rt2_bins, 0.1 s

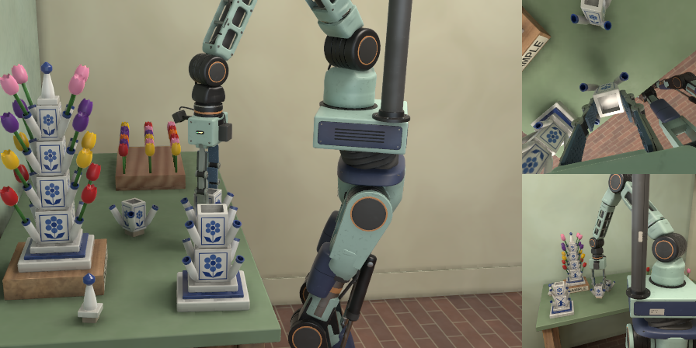R 315 332 136, 0 0 -100, -11 -99 0, 49. Base. Camera -75 1792 643, 17 -94 -29, -98 -19 3

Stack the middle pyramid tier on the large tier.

0 125 140 141 128 128 133 182 128 128 128
